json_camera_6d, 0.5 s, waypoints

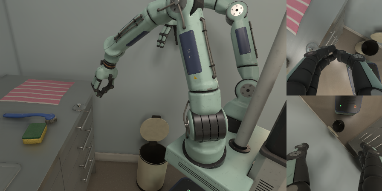R 171 -343 1218, -9 89 46, -70 27 -66, 152, tips 0 -92 177, 15 90 178, -15 90 178. L -228 -16 995, -36 71 60, 80 -10 60, 0, tips 0 6 175, 15 -5 177, -15 -5 177. Camera 1442, 9 -89 -46
{"right": {"position": [0.171, -0.343, 1.218], "rotation": [0.706, 0.376, -0.600, -0.703, 0.270, -0.658], "gripper": 0.152, "thumb": [0.000, -0.092, 0.177], "index": [0.015, 0.090, 0.178], "middle": [-0.015, 0.090, 0.178]}, "left": {"position": [-0.228, -0.016, 0.995], "rotation": [-0.485, -0.693, 0.533, 0.796, -0.096, 0.598], "gripper": 0.000, "thumb": [0.000, 0.006, 0.175], "index": [0.015, -0.005, 0.177], "middle": [-0.015, -0.005, 0.177]}}

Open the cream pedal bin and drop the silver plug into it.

{"right": {"position": [0.171, -0.343, 1.218], "rotation": [0.706, 0.377, -0.600, -0.703, 0.270, -0.658], "gripper": 0.152, "thumb": [0.000, -0.092, 0.177], "index": [0.015, 0.090, 0.178], "middle": [-0.015, 0.090, 0.178]}, "left": {"position": [-0.260, -0.024, 0.955], "rotation": [-0.522, -0.684, 0.509, 0.767, -0.115, 0.632], "gripper": 0.033, "thumb": [0.000, 0.031, 0.177], "index": [0.015, -0.027, 0.178], "middle": [-0.015, -0.029, 0.178]}}
